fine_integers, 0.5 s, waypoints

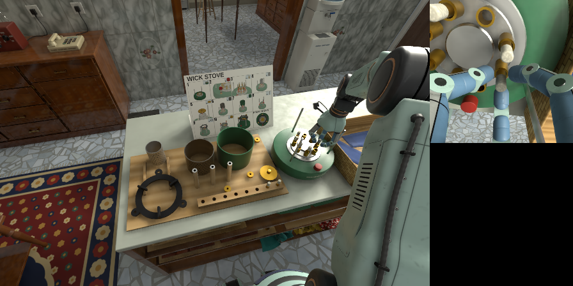R 459 -336 939, 0 1 -100, -34 -94 0, 19, tips 0 -18 147, 15 8 146, -15 9 146. Base. Head -12 50. Camera 47 194 1534, 63 -13 -77, -21 -98 0
45870,-33583,93882,-30903,5371,88,1940,0,-1795,14657,1525,849,14607,-1534,881,14642,0,0,0,-2110,8716

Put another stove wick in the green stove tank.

45414,-33374,96479,-30905,5371,82,2250,0,-1910,14659,1704,919,14622,-1707,960,14655,0,-3,1,-2117,8713
